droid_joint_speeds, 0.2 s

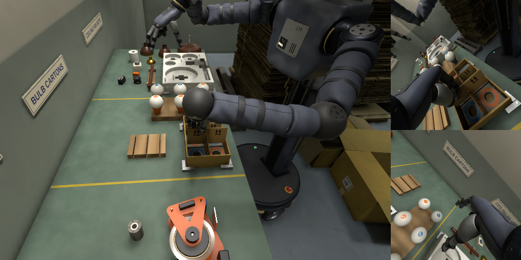R joints 76 35 -52 104 -128 101 -128, 581 -153 261, 0 0 -100, 100 0 0, 96, tips 15 -12 123, 23 106 124, 6 106 125, -10 41 66, -21 39 60. L joints 68 36 -59 66 109 -97 -85, 557 191 111, -3 -8 -100, 42 90 -8, 0, tips 15 -39 123, 20 -52 126, 5 -51 124, -13 -48 122, -28 -49 109. Torso joints 700. Camera 774 657 574, -28 -68 -67, -94 35 4

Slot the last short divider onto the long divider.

[0.00, 0.00, 0.00, 0.00, 0.00, 0.00, 0.00, 0.00, 0.000, 0.000, 0.000, 0.000, 0.000, 0.000, 0.000, 0.000, 0.000, 0.000, 0.000, 0.000, 0.000, 0.000, 0.000, -0.08, -0.02, -0.01, -0.04, -0.05, 0.06, -0.08, 1.00, 0.000, 0.000, 0.000, 0.000, 0.000, 0.000, 0.000, 0.000, 0.000, 0.000, 0.000, 0.000, 0.000, 0.000, 0.000, 0.000]
